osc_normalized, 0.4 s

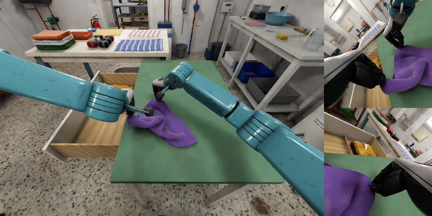R 641 18 891, 9 6 -99, 83 55 10, 0, tips 15 39 125, 21 52 126, 5 50 125. L 498 118 948, 17 2 -99, -98 -13 -17, 0, tips 15 -40 124, 21 -46 124, 6 -50 125. Base. Head 0 46. Camera 177 0 1296, 70 0 -72, 0 -100 0

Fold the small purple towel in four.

[-0.042, -0.145, 0.198, 0.029, -0.062, -0.106, 1.00, 0.000, 0.000, 0.000, 0.000, 0.000, 0.000, 0.000, 0.000, 0.000, 0.063, -0.017, 0.129, 0.001, -0.040, -0.058, 1.00, 0.000, 0.000, 0.000, 0.000, 0.000, 0.000, 0.000, 0.000, 0.000, 0.000, 0.000, 0.000, 0.000, 0.000]
